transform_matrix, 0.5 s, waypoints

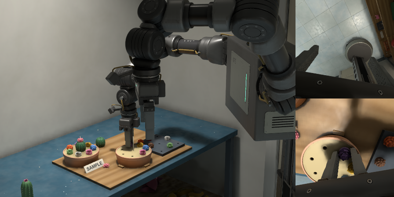R 486 -379 77, 0 0 -100, -40 -92 0, 27. L 487 400 451, 0 0 -100, 0 -100 0, 110. Camera 601 1545 897, -10 -95 -31, -99 11 -2
right matrix: 0.915 -0.403 0.002 0.486 -0.403 -0.915 0.000 -0.379 0.001 -0.001 -1.000 0.077; gripper: 0.027
left matrix: 1.000 -0.001 0.000 0.487 -0.001 -1.000 0.000 0.400 0.000 0.000 -1.000 0.451; gripper: 0.110

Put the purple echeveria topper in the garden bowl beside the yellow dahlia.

right matrix: 0.915 -0.403 0.003 0.485 -0.403 -0.915 0.001 -0.380 0.002 -0.002 -1.000 0.075; gripper: 0.042
left matrix: 1.000 0.000 0.000 0.487 0.000 -1.000 0.000 0.399 0.000 0.000 -1.000 0.451
